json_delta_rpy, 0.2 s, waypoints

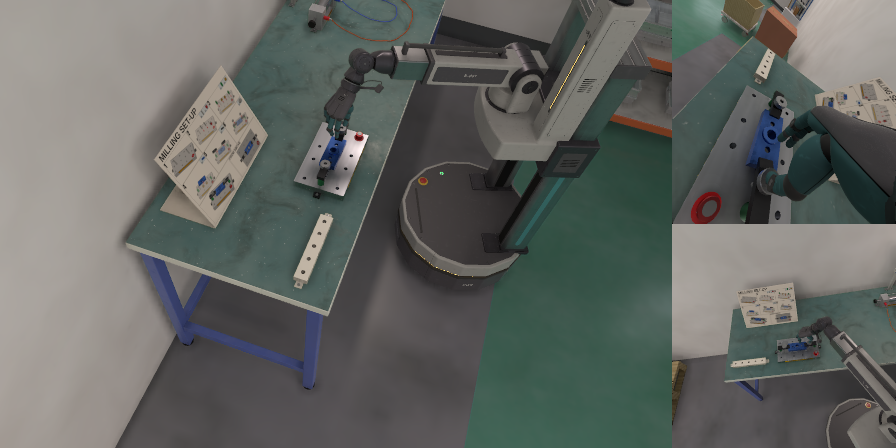R 658 183 113, 0 0 -100, 59 81 0, 46, tips 15 17 122, 24 78 123, 6 79 123, -8 32 78, -18 32 70. Base. Camera 789 1432 1415, -7 -55 -83, -100 2 7

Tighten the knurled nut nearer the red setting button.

{"arm": {"position": {"x": -5.5, "y": -24.9, "z": -10.0}, "rotation": {"roll": 0.3, "pitch": 0.3, "yaw": 15.5}, "thumb": {"thumb_x": -0.8, "thumb_y": -0.3, "thumb_z": 0.0}, "index": {"index_x": 0.0, "index_y": 0.6, "index_z": -0.1}, "middle": {"middle_x": 0.0, "middle_y": 0.3, "middle_z": 0.0}, "ring": {"ring_x": -0.1, "ring_y": -0.5, "ring_z": -0.7}, "little": {"little_x": 0.1, "little_y": 0.1, "little_z": 0.3}}, "base": {"forward": 0.1, "left": -0.7, "turn_left": 0.0}}
